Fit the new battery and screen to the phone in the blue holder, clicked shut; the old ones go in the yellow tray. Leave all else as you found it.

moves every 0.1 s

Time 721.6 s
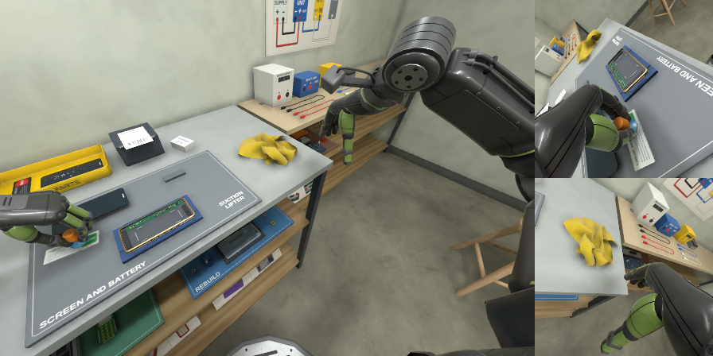C542 R541564346500600499481501598096t515488623i521606624m504606625r487607622l472604602e611548299 L403592301501600508417505445009t516464624i521440624m504439624r490459561l479460556e369552214

L500508500
L501504500
L500504500500500500500
L500503500
L500502500
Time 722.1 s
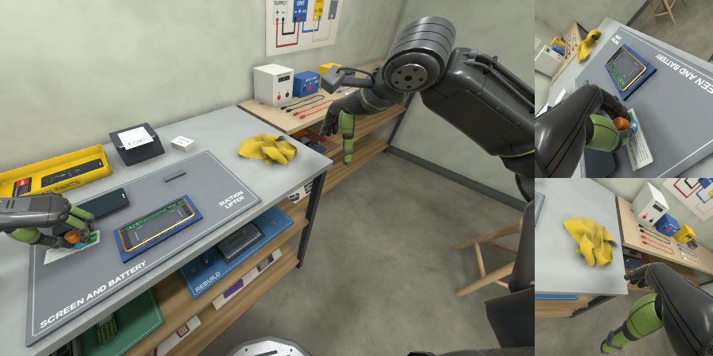C542 R541564346500600500481500598096t515488623i521606624m504606625r487607622l472604602e611548299 L403593301501600509417506445009t516464624i521440624m504439624r490459561l479460556e369553214

L500498500
L500493500
L501486500
L501483500
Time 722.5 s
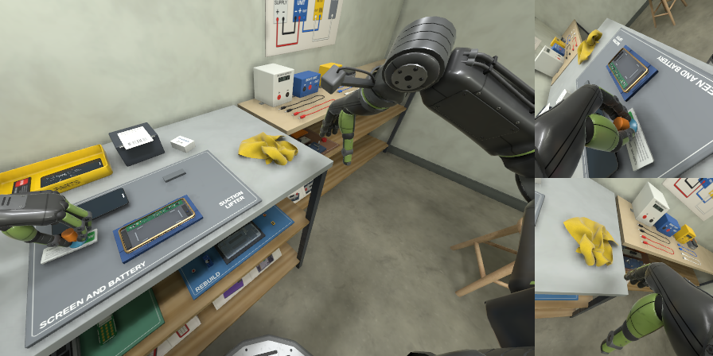C542 R541564346500600499481501598096t515488623i521606624m504606625r487607622l472604602e611548299 L403590301501600508417506445009t516464624i521440624m504439624r490459561l479460556e369552214

L501484499
L501487499
L500492500
hold
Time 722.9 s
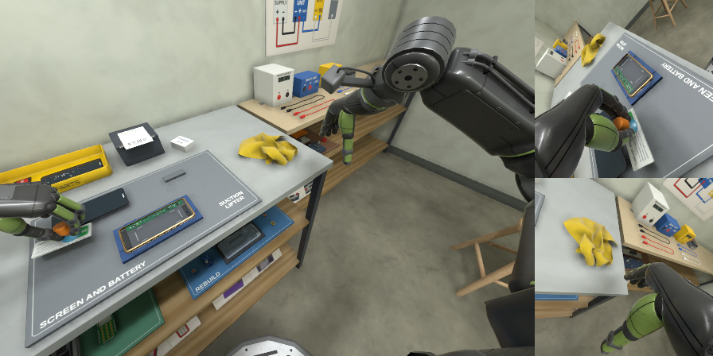C542 R541564346500600499481501598096t515488623i521606624m504606625r487607622l472604602e611548299 L403585301501600508417506445009t516464624i521440624m504439624r490459561l479460556e369552214

hold
hold
L513496504500499500500
L527493508500497500500
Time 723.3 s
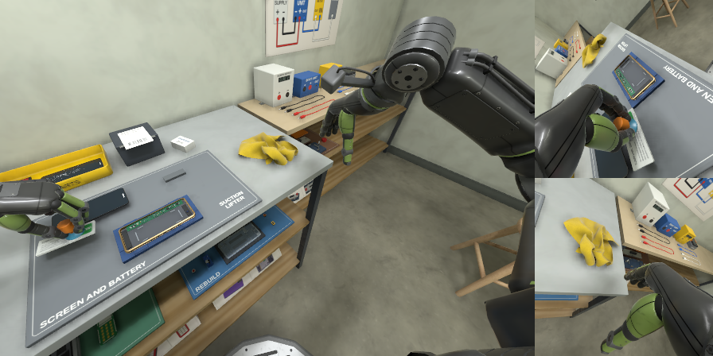C542 R541563346500600499481501598096t515488623i521606624m504606625r487607622l472604602e611548299 L407584302501600508418506444009t516464624i521440624m504439624r490459561l479460556e369551216

L539492512499496501500
L545493514499496501500
L547496515500496501500
L547500515500496500500
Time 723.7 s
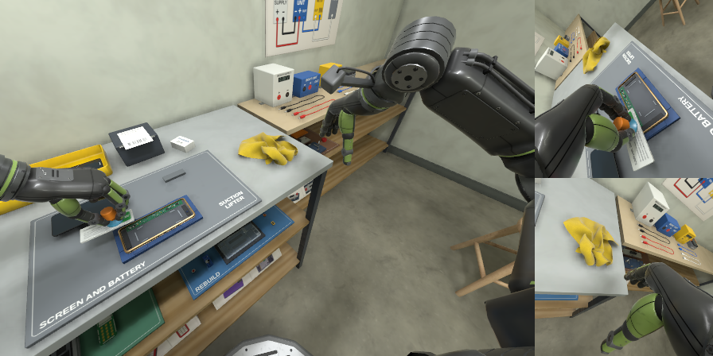C542 R541564346500600499481501598096t515488623i521606624m504606625r487607622l472604602e611548299 L425582309499600507421504439009t516464624i521440624m504439624r490459561l479460556e369547226

L546506514500495500500e506485533
L542511513500495500500e507485531
L533510510
L522508507501498500500
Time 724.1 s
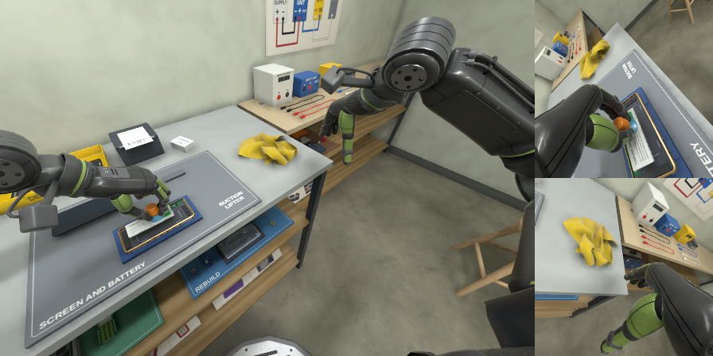C542 R541564346500600499481501598096t515488623i521606624m504606625r487607622l472604602e611548299 L442586314499600506424503435009t516464624i521440624m504439624r490459561l479460556e372541240

L511505503
L503501500
hold
hold
hold
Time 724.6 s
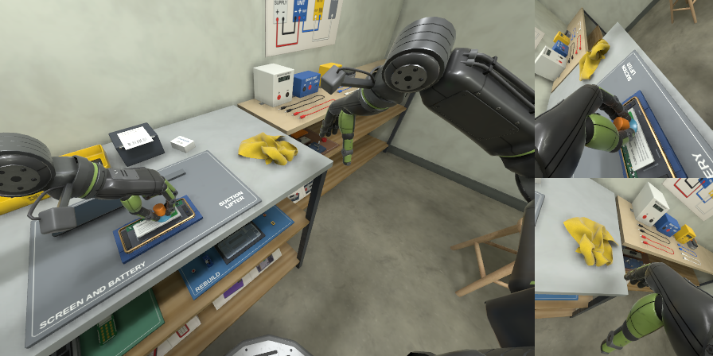C542 R541564346500600499481501598096t515488623i521606624m504606625r487607622l472604602e611548299 L443588315499600507425504434009t516464624i521440624m504439624r490459561l479460556e373541243

hold
L501502498500500499500
L501505496
L500506497
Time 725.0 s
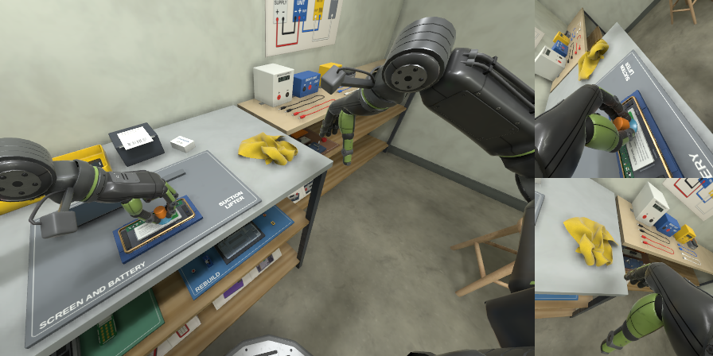C542 R541564346500600499481501598096t515488623i521606624m504606625r487607622l472604602e611548299 L444589314500600507425504434009t516464624i521440624m504439624r490459561l479460556e372541242

L500505499
L499503501
L497502502
L497501499
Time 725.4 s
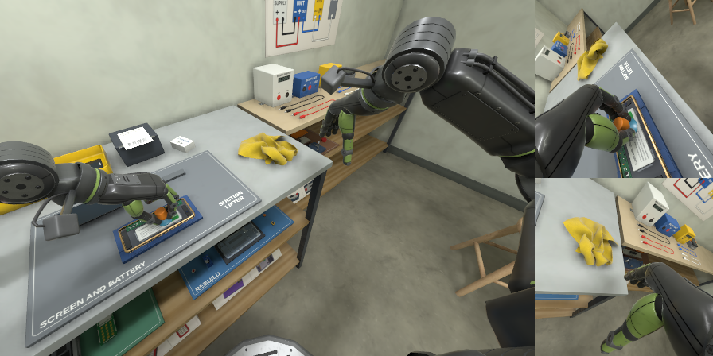C542 R541564346500600499481500598096t515488623i521606624m504606625r487607622l472604602e611548299 L443590314500600507425505434009t517464625i521440624m504439624r490459561l479460556e372542242

L497502497
L500502496
L504501497
L504501500
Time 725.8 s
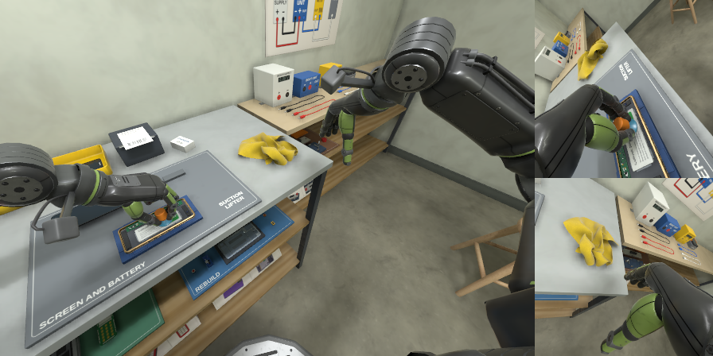C542 R541564346500600499481501598096t515488623i521606624m504606625r487607622l472604602e611548299 L444590314499600508425505434009t516464625i521440624m504440624r490459561l479460556e372542242

L503501503
L501502502500500499500
L498503499501500498500
L497504498505500494500
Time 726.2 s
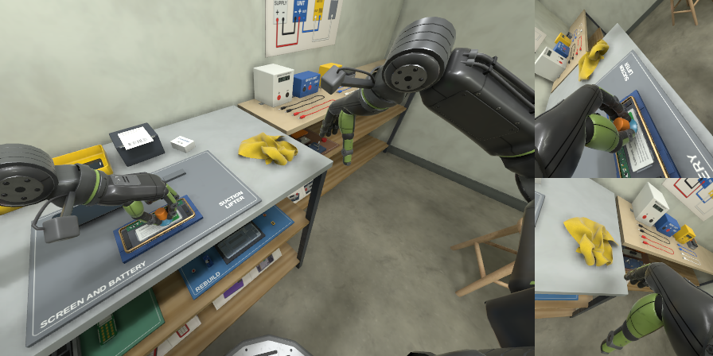C542 R541564346500600499481501598096t515488623i521606624m504606625r487607622l472604602e611548299 L444590314502600509425507434009t516465625i521441624m504440624r490459561l479460556e372543242

L496505497510500489500
L495506496512500485500
L496507496512501484500
L497507497513501484500t501479492m501513493
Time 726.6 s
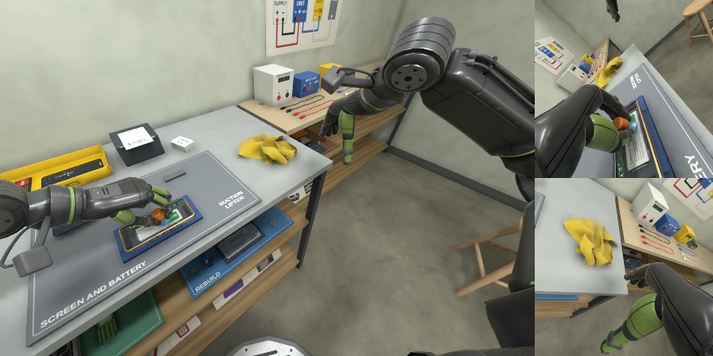C542 R541564346500600500481500598096t515488623i521606624m504606625r487607622l472604602e611548299 L443589313522594527429534438010t516464624i521440624m504439624r490459561l479460556e369550229

L497507497512500486500t501478492
L498502499507500491500
L500495500501500497500
L502492502497500502500
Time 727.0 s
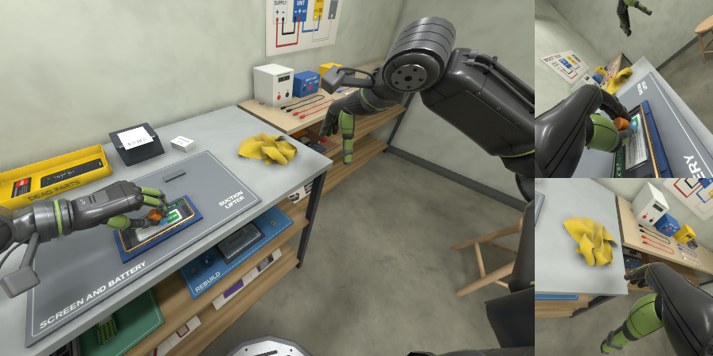C542 R541564346500600499481501598096t515488623i521606624m504606625r487607622l472604602e611548299 L442588313530589534433545441009t516464625i520440624m504439624r490459561l479460556e369553221

L503491502495500506500
L502492502494500507500
L502492502494500507500
L502493502494500508500
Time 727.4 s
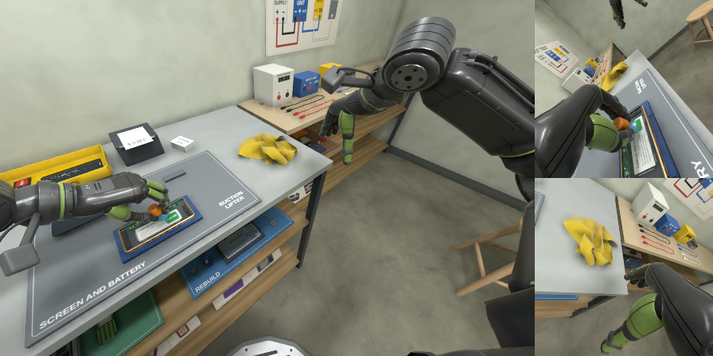C542 R541564346500600499481501598096t515488623i521606624m504606625r487607622l472604602e611548299 L443586313522594527429534438009t516464625i520440624m504439624r490459561l479460556e369550227

L502494502493500508500e502486516
L503495501493500508500
L503495501494499507500
L502497501497499504500
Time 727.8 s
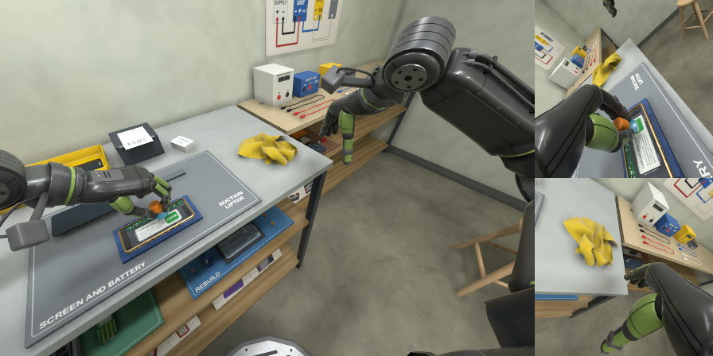C542 R541564346500600499481501598096t515488623i521606624m504606625r487607622l472604602e611548299 L444584314510598516427519435009t516464625i520440624m504439624r490459561l479460556e370544235

L500498500499500502500
hold
hold
L486496502499500501500
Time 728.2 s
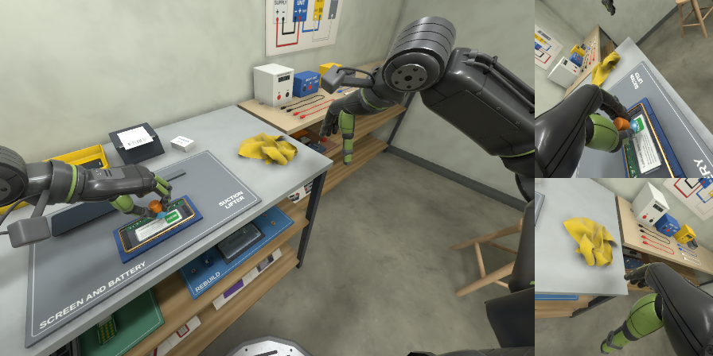C542 R541564346500600499481501598096t515488623i521606624m504606625r487607622l472604602e611548299 L443583314509598516426517435009t516464625i520440624m504439624r490459561l479460556e370544236

L469493504498500502500
L457492506498500503500
L450493507497501504500
L448496508497501504500
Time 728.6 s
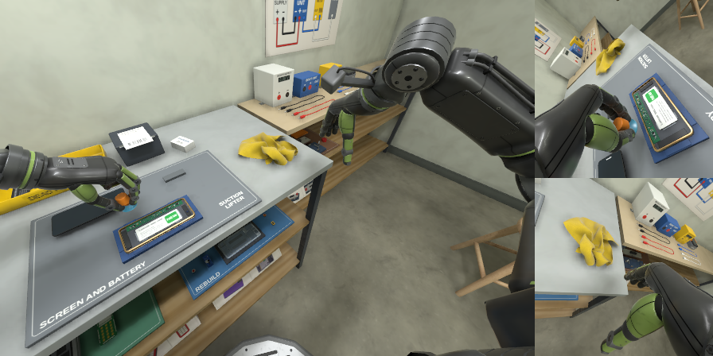C542 R541564346500600499481501598096t515488623i521606624m504606625r487607622l472604602e611548299 L423581317505599512425511435009t516464625i520440624m504439624r490459561l479460556e370546231

L448500508497500504500
L449507508497500503500
L453512507498500502500e500501499
L463513505499500502500
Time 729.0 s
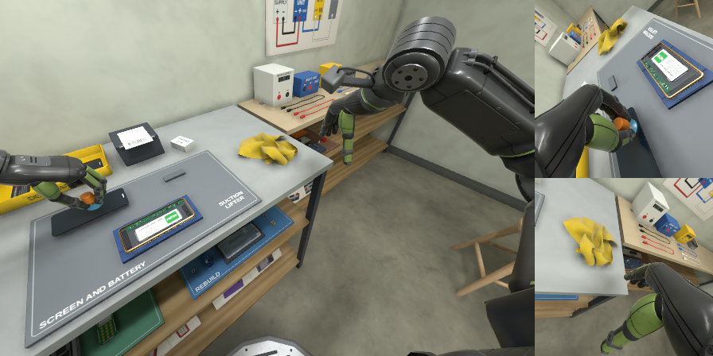C542 R541564346500600499481501598096t515488623i521606624m504606625r487607622l472604602e611548299 L401585320501600508425506434009t516464625i520440624m504439624r490459561l479460556e369547229

L474509503
L486505502
hold
hold
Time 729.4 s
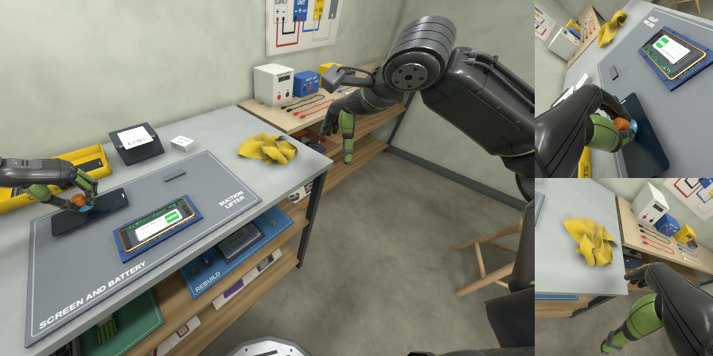C542 R541563346500600499481501598096t515488623i521606624m504606625r487607622l472604602e611548299 L396587321500600508425505434009t516464625i520440624m504439624r490459561l479460556e369547230

L502499499
L501499499
L499502501
L497504502501499500500
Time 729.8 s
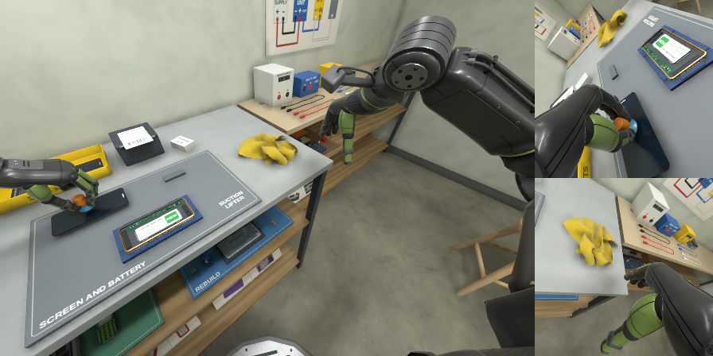C542 R541563346500600499481501598096t515488623i521606624m504606625r487607622l472604602e611548299 L396588321500600508425506434009t516464625i520440624m504439624r490459561l479460556e369548230

L498506501
L500506499
L501507499
L500507500
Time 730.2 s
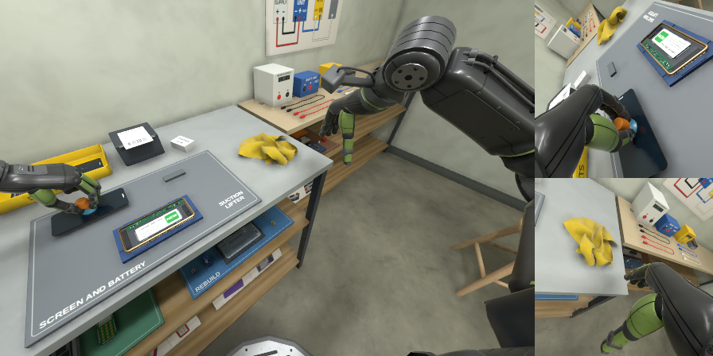C542 R541563346500600499481501598096t515488623i521606624m504606625r487607622l472604602e611548299 L395591321500600509425506434009t516464625i520440624m504439624r490459561l479460556e369548229

L500504500
hold
hold
L500501500
L500497499
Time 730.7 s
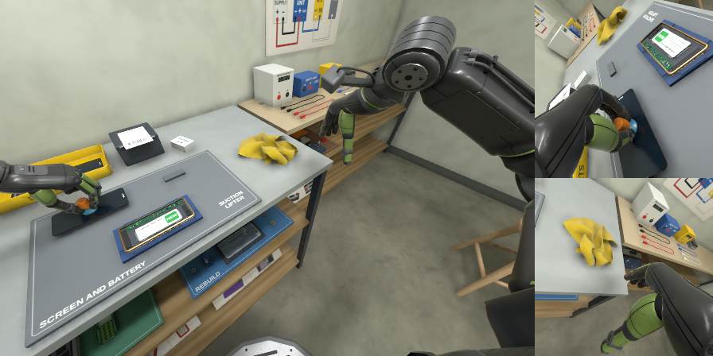C542 R541563346500600499481501598096t515488623i521606624m504606625r487607622l472604602e611548299 L395591321500600509425506434009t516464625i520440624m504439624r490459561l479460556e369549230

L500492499
L500486500
L501483500
L501484499
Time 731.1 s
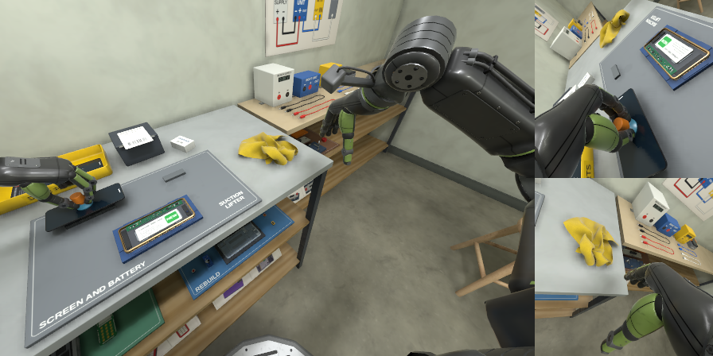C542 R541563346500600499481501598096t515488623i521606624m504606625r487607622l472604602e611548299 L395585321500600509425506434009t516464625i520440624m504439624r490459561l479460556e369548230

L501487499
L501492499
hold
hold
hold
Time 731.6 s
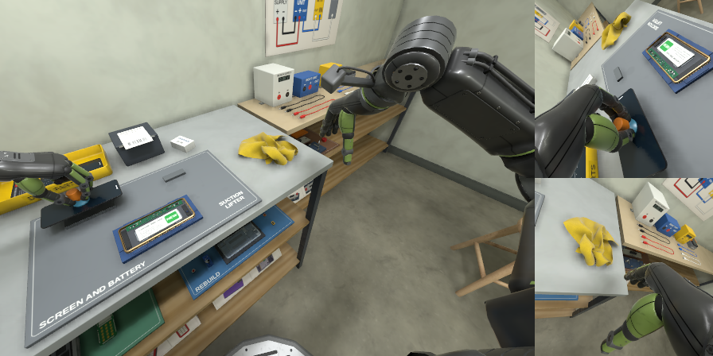C542 R541563346500600499481501598096t515488623i521606624m504606625r487607622l472604602e611548299 L395583321500600509425506434009t516464625i520440624m504439624r490459561l479460556e369547230

L515495497
L530492494
L542492492e501493501
L548494491
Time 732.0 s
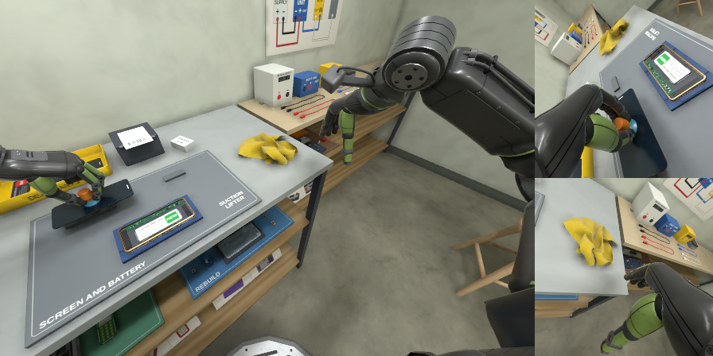C542 R541563346500600499481501598096t515488623i521606624m504606625r487607622l472604602e611548299 L406581319500600509425506434009t516464625i520440624m504439624r490459561l479460556e370546230

L552496490499500500500
L552500490
L549506491500500500500
L546512491
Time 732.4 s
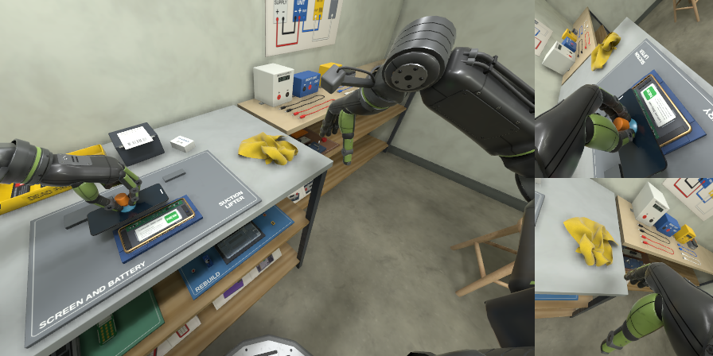C542 R541564346500600499481501598096t515488623i521606624m504606625r487607622l472604602e611548299 L428581316500600508425505434009t516464625i520440624m504439624r490459561l479460556e370543234

L537513493
L525510495
L513505497
hold
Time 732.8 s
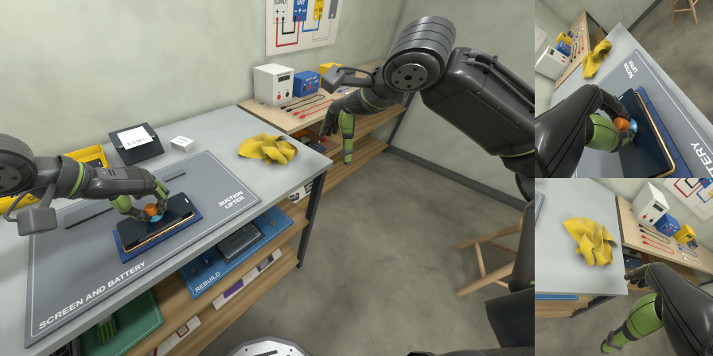C542 R541564346500600499481501598096t515488623i521606624m504606625r487607622l472604602e611548299 L440586314500600508425505434009t516464625i520440624m504439624r490459561l479460556e371543239

L500499499
hold
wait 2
L499500498
L498501497500500499500
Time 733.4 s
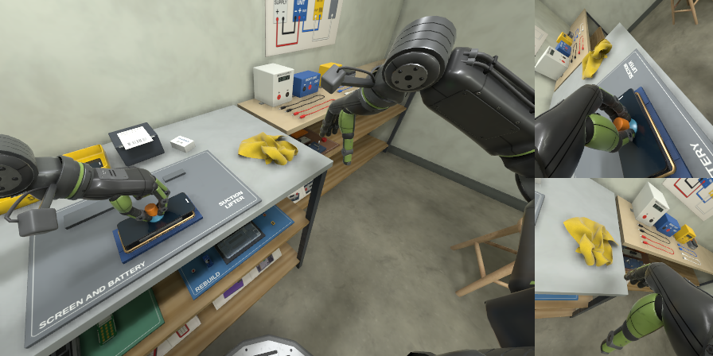C542 R541564346500600499481501598096t515488623i521606624m504606625r487607622l472604602e611548299 L440586313500600508425505434009t516464625i520440624m504439624r490459561l479460556e371543239

L499502497
L500503498e500497498
L500504499e501497500
L501503500
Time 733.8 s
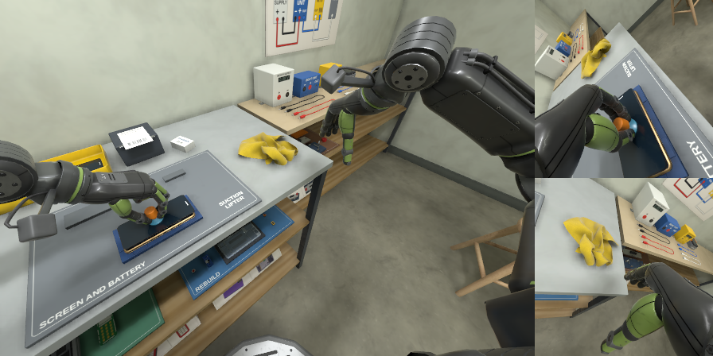C542 R541564346500600499481501598096t515488623i521606624m504606625r487607622l472604602e611548299 L440588313501600508425506434009t516464625i520440624m504439624r490459561l479460556e371543238

L501503499
L500502499501500499500
L498502498505500494500
L497503496510500489500
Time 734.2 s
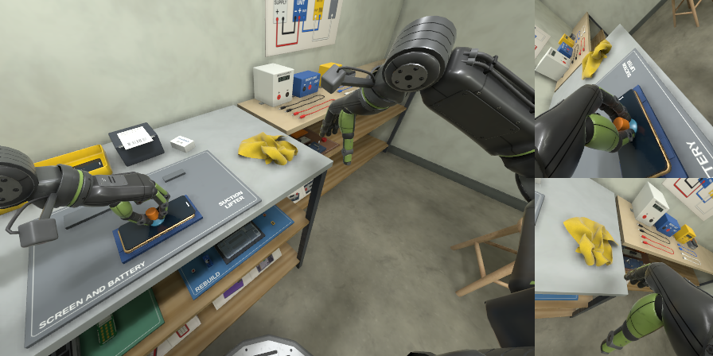C542 R541564346500600499481501598096t515488623i521606624m504606625r487607622l472604602e611548299 L440589313504599511426511434009t516464625i520440624m504439624r490459561l479460556e370545235

L496504496512500486500
L496505496513501484500
L496505496513501484500
L496505496512500485500
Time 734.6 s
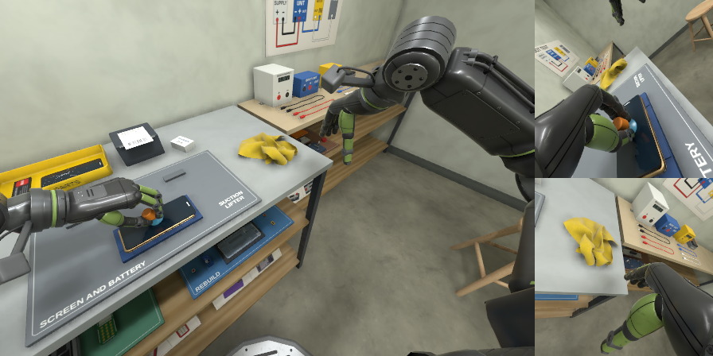C542 R541563346500600500481500598096t515488623i521606624m504606625r487607622l472604602e611548299 L439588312525592530430538439010t515464624i520440624m503439624r490459561l479460556e368552222

L498499498507500491500
L500493500
L502490502498500502500
L502491502495500506500
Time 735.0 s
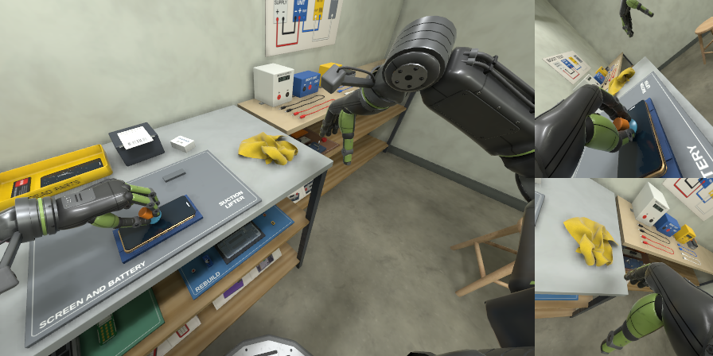C542 R541563346500600499481501598096t515488623i521606624m504606625r487607622l472604602e611548299 L439586312530589534433545441009t516464625i520440624m504439624r490459561l479460556e369553219

L502492501494500507500
L502492502493499507500
L502493502493499508500
L503494502494500508500
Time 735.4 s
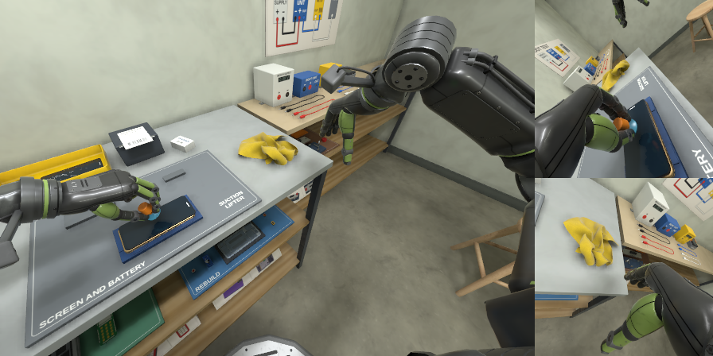C542 R541563346500600499481501598096t515488623i521606624m504606625r487607622l472604602e611548299 L439583312520595525429531437009t516464625i520440624m504439624r490459561l479460556e369549225

L503495502494500508500
L502495501494500507500
L501496500496500505500
hold
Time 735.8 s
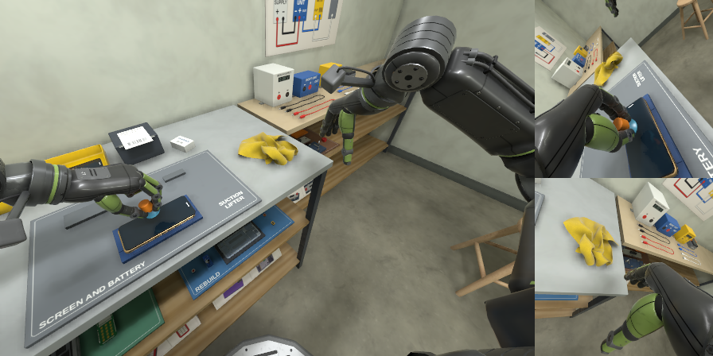C542 R541563346500600499481501598096t515488623i521606624m504606625r487607622l472604602e611548299 L440582313510598517427519435009t516464625i520440624m504439624r490459561l479460556e370546232

hold
L502506501496500504500e503492511
L504512502492501508500
L504513502493501507500
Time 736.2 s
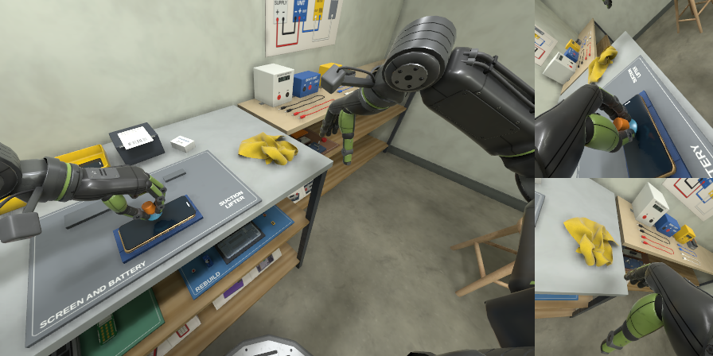C542 R541563346500600499481501598096t515488623i521606624m504606625r487607622l472604602e611548299 L440585313504599510425510434009t516464625i520440624m504439624r490459561l479460556e371543237

L502512500496500505500
L501509499
L501507499
L500504499500500500500
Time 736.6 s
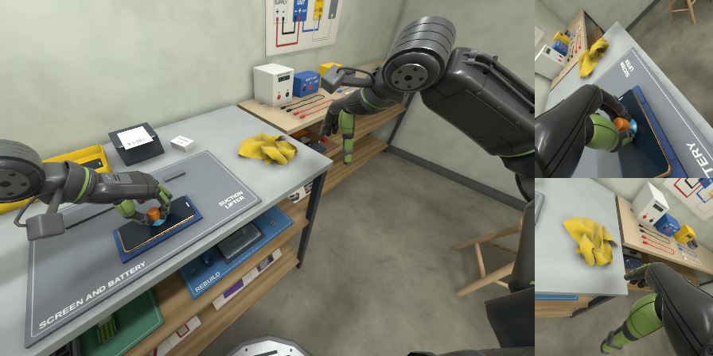C542 R541564346500600499481501598096t515488623i521606624m504606625r487607622l472604602e611548299 L441589313500600507425505434009t516464625i520440624m504439624r490459561l479460556e371543240

hold
hold
L500500499
L499497499
L499494499
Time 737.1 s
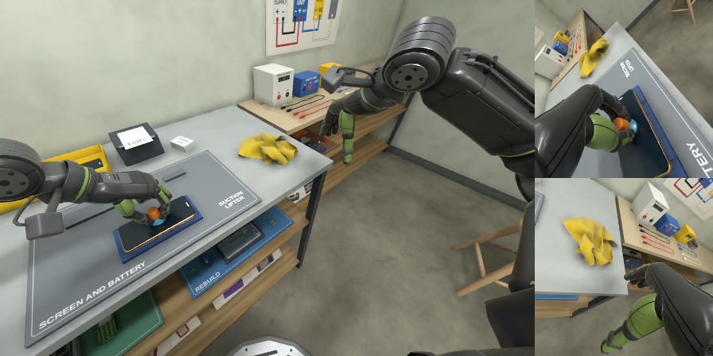C542 R541564346500600499481501598096t515488623i521606624m504606625r487607622l472604602e611548299 L441588313500600506425504434009t516464625i520440624m504439624r490459561l479460556e371543240

L499492498
L499492498
L499495498
hold
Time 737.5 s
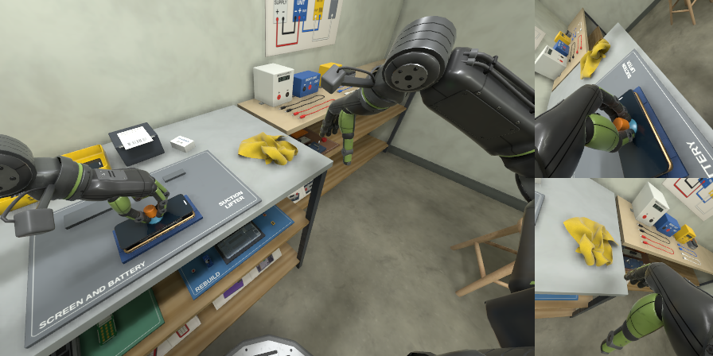C542 R541564346500600499481501598096t515488623i521606624m504606625r487607622l472604602e611548299 L440586313500600506425504434009t516464625i520440624m504439624r490459561l479460556e371543239

hold
hold
L501502500
L501504501499501500500
L500505500
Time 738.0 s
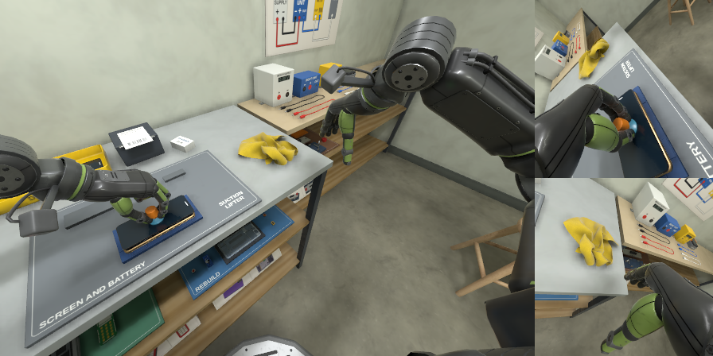C542 R541564346500600499481501598096t515488623i521606624m504606625r487607622l472604602e611548299 L440587313500600506424504435009t516464625i520440624m504439624r490459561l479460556e371543239

L500504500
L500503499
L500502499501500499500
L498502498506500494500
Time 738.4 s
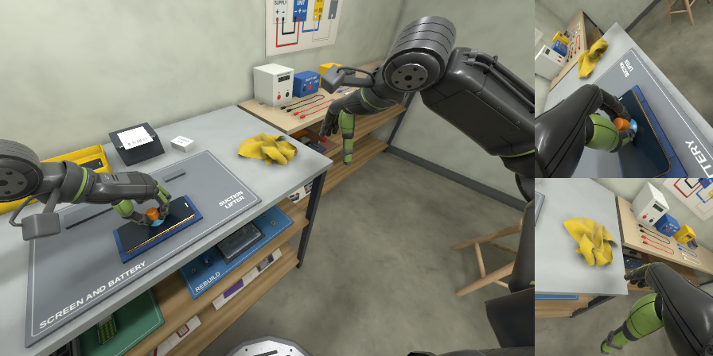C542 R541564346500600499481501598096t515488623i521606624m504606625r487607622l472604602e611548299 L440589313501600507424506435009t516465625i520441624m504440624r490459561l479460556e371543239

L497503497510500488500
L496504496512500485500
L497505496512500485500
L497506497513501484500
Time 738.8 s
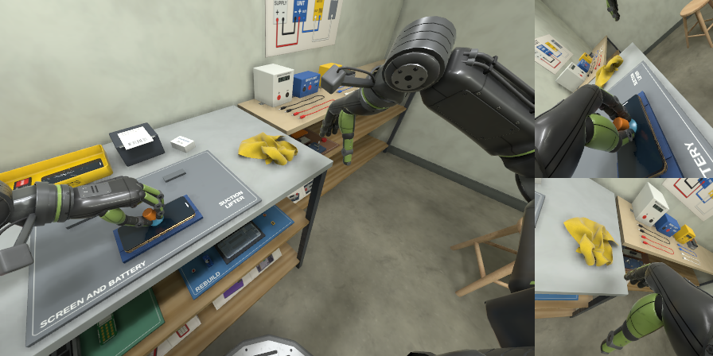C542 R541563346500600500481500598096t515488623i521606624m504606625r487607622l472604602e611548299 L439588312521595525428532438009t515464625i520440624m503439624r490459561l479460556e369550227

L497505497512501485500
L498500499507500491500
L501494500
L502491502498500502500
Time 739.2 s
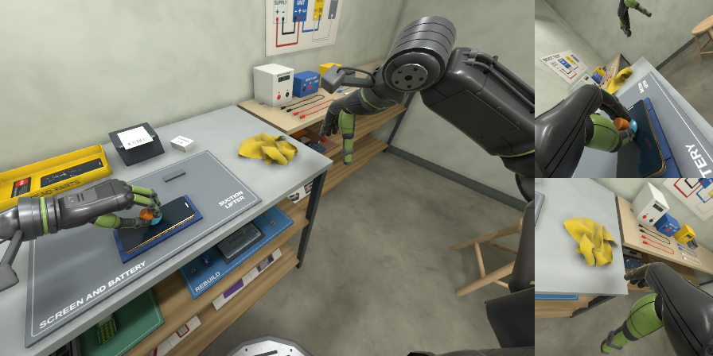C542 R541564346500600499481501598096t515488623i521606624m504606625r487607622l472604602e611548299 L439586312531589532432544442009t516464625i520440624m504439624r490459561l479460556e369553219

L503490502495500506500
L503491502494500507500
L502492502493500508500
L502494501493499508500
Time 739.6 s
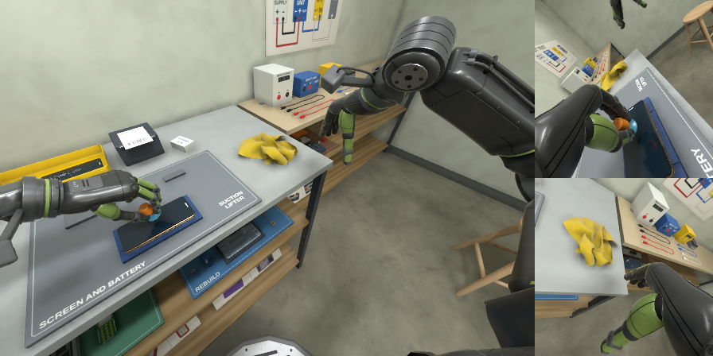C542 R541564346500600499481501598096t515488623i521606624m504606625r487607622l472604602e611548299 L440583312521595523428531438009t516464625i520440624m504439624r490459561l479460556e369550225

L502494501494499508500e502487515
L503494502494500508500
L503495502494500507500
L502497501496500505500
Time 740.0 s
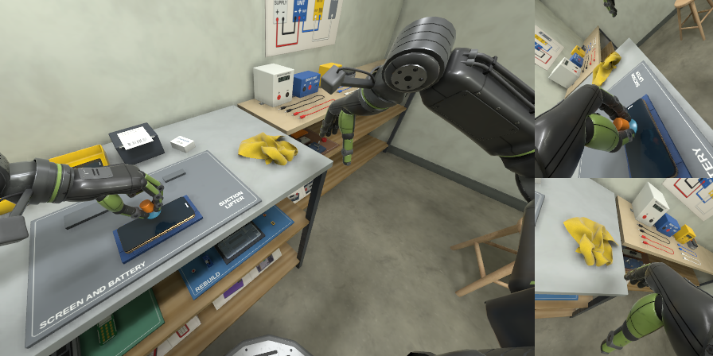C542 R541564346500600499481501598096t515488623i521606624m504606625r487607622l472604602e611548299 L440582313511598515426518435009t516464625i520440624m504439624r490459561l479460556e370545232

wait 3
L500499499
hold
hold
L500499498
